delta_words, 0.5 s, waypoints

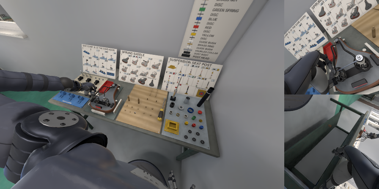R 233 746 -11, 52 30 80, -86 22 47, 96, tips 15 -12 123, 21 106 124, 4 106 125, -13 107 122, -28 104 102. L -361 527 463, 0 100 0, -23 0 -97, 0, tips 16 -35 106, 20 -55 108, 6 -44 63, -10 -42 56, -22 -41 51. Head 32 49. Camera 1448, 0 75 66, 100 0 0

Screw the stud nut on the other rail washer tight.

R right 0t500500500r500500500 L away 1 cw 8 close 1t501497499i500502499m500500500r500500500l500500500
